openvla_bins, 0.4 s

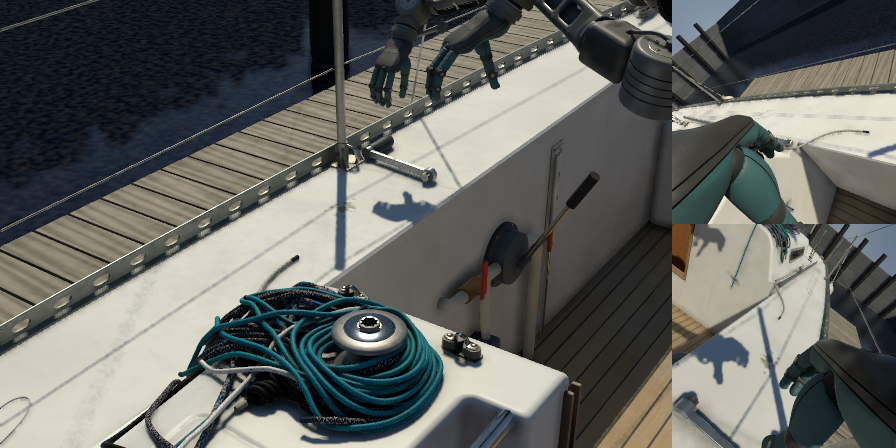R 141 -305 2411, 1 89 46, -58 38 -72, 56, tips 15 12 124, 21 82 125, 4 82 125, -12 83 122. L 224 -242 1758, 2 88 47, 97 -14 21, 96, tips 15 12 123, 21 -106 124, 4 -106 125, -13 -107 122. Base. Camera 1056, -2 -88 -47

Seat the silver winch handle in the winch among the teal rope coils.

128 150 140 128 128 128 148 128 128 128 128 128 128 128 128 128 128 128 128 129 151 140 128 128 128 255 128 128 128 128 128 128 128 128 128 128 128 128 128 128 128
